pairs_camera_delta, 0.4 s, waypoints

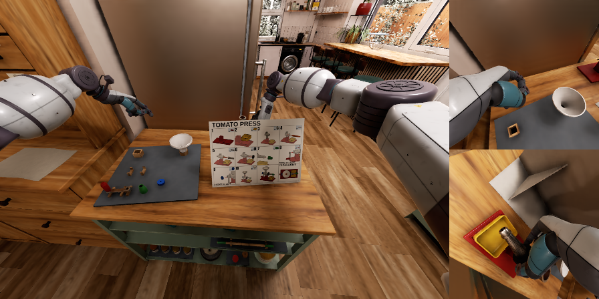R 162 -141 867, -45 30 84, -11 91 -39, 32, tips 21 22 153, 22 93 155, 9 55 79. L -409 -139 730, 36 79 49, -1 53 -85, 0, tips 45 -95 117, 41 -136 150, 7 -50 80. Base. Head -10 41. Camera 592, 0 -76 -66

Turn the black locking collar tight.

R: position x=+0 y=+0 z=-1 rotation rx=+0.1 ry=+0.1 rz=-0.1 grip=+6 thumb thumb_x=+0 thumb_y=-5 thumb_z=+0 index index_x=+0 index_y=+5 index_z=+0 middle middle_x=+0 middle_y=+0 middle_z=+0 | L: position x=+0 y=+0 z=+0 thumb thumb_x=+0 thumb_y=+0 thumb_z=+1 index index_x=+0 index_y=+1 index_z=+0 middle middle_x=+0 middle_y=+0 middle_z=+0 | base forward=+0 left=+0 turn_left=+0.0
